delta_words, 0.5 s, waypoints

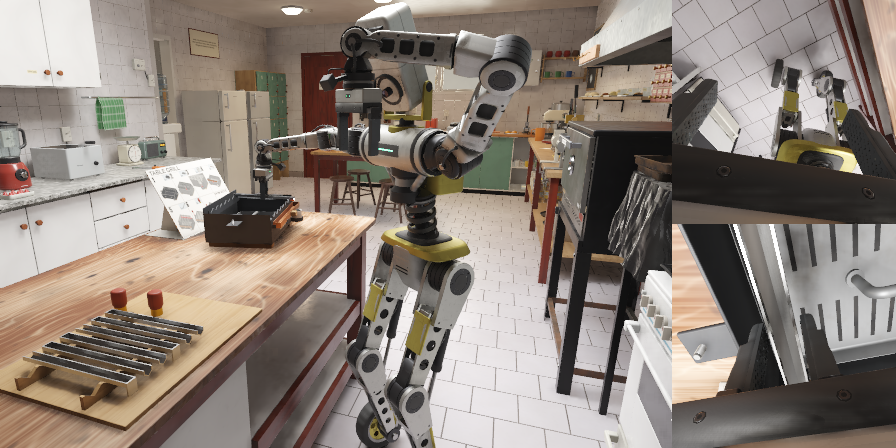R -310 396 1875, -5 100 1, -12 0 -99, 29. L 46 101 975, 0 100 0, -49 0 87, 110. Base. Camera 527, 0 27 96, 100 1 0

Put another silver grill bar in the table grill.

R right 1 up 25 open 1 L right 0 B500500500
